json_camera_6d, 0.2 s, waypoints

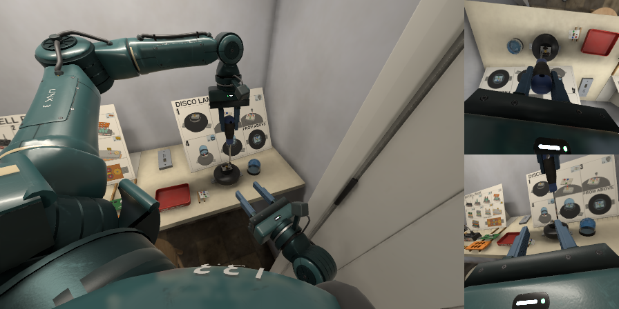R 45 102 430, -54 -54 65, 84 -34 41, 50. L -9 -91 499, 1 76 65, -98 12 -13, 32. Base. Head 33 40. Camera 495, 0 -77 -64
{"right": {"position": [0.045, 0.102, 0.430], "rotation": [0.002, -0.765, -0.644, 0.844, -0.343, 0.411], "gripper": 0.050}, "left": {"position": [-0.009, -0.091, 0.499], "rotation": [0.174, 0.634, -0.753, -0.985, 0.117, -0.129], "gripper": 0.032}, "base": [0.000, 0.000, 0.000], "head": [0.583, 0.699]}

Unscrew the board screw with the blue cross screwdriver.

{"right": {"position": [0.045, 0.102, 0.429], "rotation": [0.002, -0.765, -0.644, 0.845, -0.343, 0.411], "gripper": 0.050}, "left": {"position": [-0.009, -0.091, 0.499], "rotation": [-0.316, 0.612, -0.725, -0.949, -0.199, 0.246], "gripper": 0.000}, "base": [0.000, 0.000, 0.000], "head": [0.583, 0.699]}
